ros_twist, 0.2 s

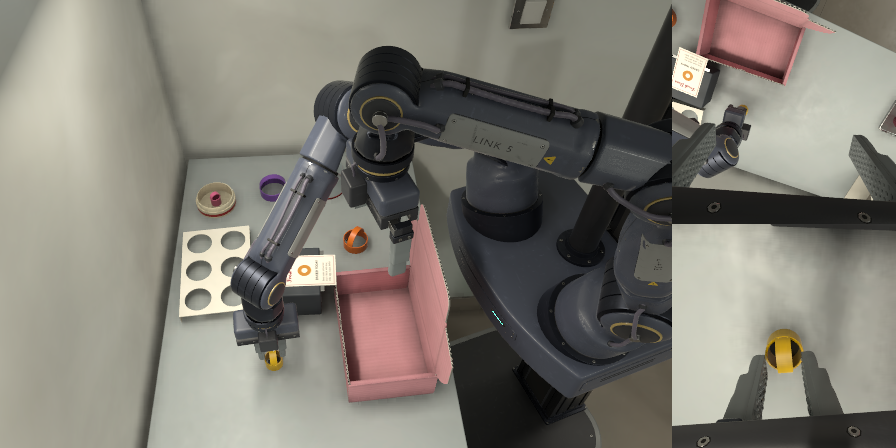R 585 -56 50, 0 0 -100, -98 20 0, 28. L 437 65 475, 0 0 -100, 0 100 0, 110. Base. Camera 657 521 1085, -22 -61 -76, -94 35 -1

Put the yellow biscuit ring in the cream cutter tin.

right_twist: {linear: {x: -0.001, y: -0.002, z: -0.011}, angular: {x: 0.00, y: 0.00, z: 0.00}}
right_gripper: {position: 0.028}
left_twist: {linear: {x: 0.000, y: 0.000, z: 0.000}, angular: {x: 0.00, y: 0.00, z: 0.00}}
left_gripper: {position: 0.110}
cmd_vel: {linear: {x: 0.000, y: 0.000}, angular: {z: 0.00}}
